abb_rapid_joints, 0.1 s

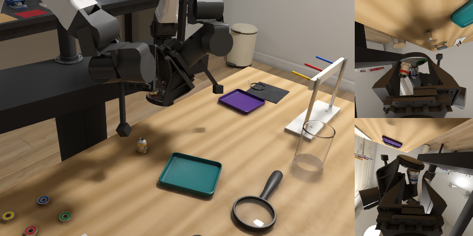R joints 26 29 95 41 19 -86, 377 18 135, -34 88 -31, -89 -41 -18, 43. L joints 23 24 102 42 36 -83, 388 44 102, -19 -79 -58, 94 -31 12, 69. Camera 982 -435 510, -63 57 -52, 64 77 6
T_ROB_R: MoveAbsJ [26.1,29.3,95.1,41.4,18.8,-86.2], vmax, fine, tool0;
T_ROB_R: g_MoveTo 43.5;
T_ROB_L: MoveAbsJ [22.5,23.6,102.0,41.6,36.3,-82.6], vmax, fine, tool0;
T_ROB_L: g_MoveTo 69.2;

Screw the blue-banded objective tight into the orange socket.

T_ROB_R: MoveAbsJ [26.0,29.9,93.8,43.8,18.8,-87.9], vmax, fine, tool0;
T_ROB_L: MoveAbsJ [22.4,24.3,100.8,43.4,36.0,-84.3], vmax, fine, tool0;
T_ROB_L: g_MoveTo 59.2;
